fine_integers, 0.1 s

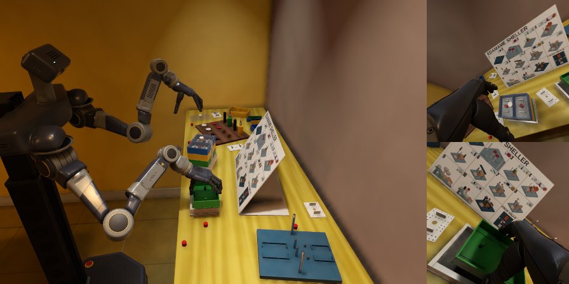R 589 -173 80, 14 -1 -99, 98 -13 14, 96, tips 14 -15 121, 21 104 125, 4 101 126, -12 101 122, -28 96 107. L 569 128 327, 0 0 -100, -100 0 0, 96, tips 15 12 123, 21 -106 124, 4 -106 125, -12 -107 122, -28 -104 102. Base. Camera 429 -1104 795, 18 87 -46, 98 -21 -2
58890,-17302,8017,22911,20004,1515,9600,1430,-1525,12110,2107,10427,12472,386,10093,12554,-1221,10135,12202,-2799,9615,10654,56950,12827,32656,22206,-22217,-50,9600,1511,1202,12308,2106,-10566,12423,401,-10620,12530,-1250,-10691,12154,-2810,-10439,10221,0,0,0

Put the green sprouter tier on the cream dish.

58561,-15608,7776,22977,20019,1740,8796,1372,-790,12248,2093,9467,12722,399,9632,12566,-1258,9865,12197,-2834,9752,10584,56935,12846,32662,22207,-22217,-26,9600,1511,1202,12308,2106,-10566,12423,401,-10620,12530,-1250,-10691,12154,-2810,-10439,10221,0,-1,0
